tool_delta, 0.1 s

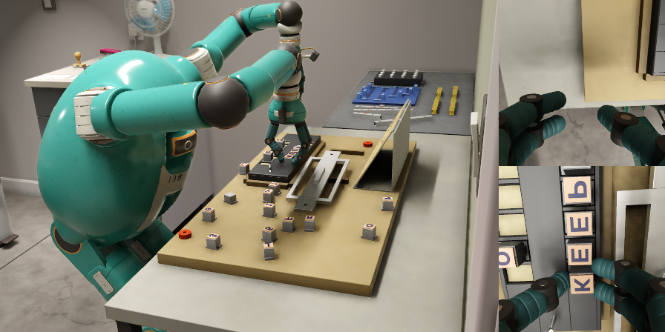R 70 465 1270, 1 100 3, 94 0 -35, 16, tips 0 -17 145, 12 16 146, -12 16 146. L 104 401 1615, 1 100 -1, -44 0 -90, 27, tips 0 22 145, 12 -22 146, -12 -22 146. Base. Camera 539, -2 36 93, 100 6 0

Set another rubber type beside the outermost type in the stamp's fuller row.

R500500501500500500504t500498500i500503500m500503500 L500500500500500500501t500500500i500500500m500500500 B500500500
